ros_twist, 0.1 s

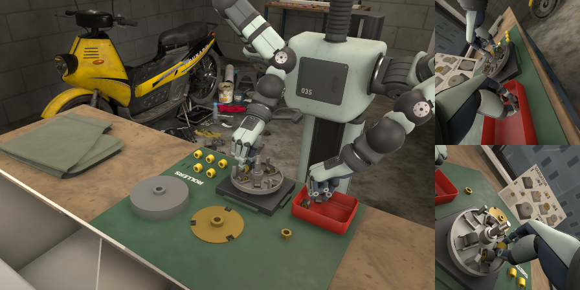R 507 -31 66, 18 -2 -98, 98 0 18, 4, tips 13 27 104, 13 50 105, 5 38 53, -9 36 47. L 470 146 29, 0 -1 -100, -42 91 -1, 6, tips 14 -27 105, 14 -52 106, 5 -38 52, -9 -36 47. Base. Camera 1122 312 519, -72 -49 -49, -57 82 1

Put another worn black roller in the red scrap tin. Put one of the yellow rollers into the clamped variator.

right_twist: {linear: {x: 0.000, y: 0.000, z: 0.000}, angular: {x: 0.00, y: 0.00, z: 0.00}}
right_gripper: {position: 0.004}
right_thumb: {thumb_x: 0.000, thumb_y: 0.000, thumb_z: 0.000}
right_index: {index_x: 0.000, index_y: 0.000, index_z: 0.000}
right_middle: {middle_x: 0.000, middle_y: 0.000, middle_z: 0.000}
right_ring: {ring_x: 0.000, ring_y: 0.000, ring_z: 0.000}
left_twist: {linear: {x: 0.000, y: 0.000, z: 0.000}, angular: {x: 0.00, y: 0.00, z: 0.00}}
left_gripper: {position: 0.006}
left_thumb: {thumb_x: 0.000, thumb_y: 0.000, thumb_z: 0.000}
left_index: {index_x: 0.000, index_y: 0.000, index_z: 0.000}
left_middle: {middle_x: 0.000, middle_y: 0.000, middle_z: 0.000}
left_ring: {ring_x: 0.000, ring_y: 0.000, ring_z: 0.000}
cmd_vel: {linear: {x: 0.000, y: 0.000}, angular: {z: 0.00}}
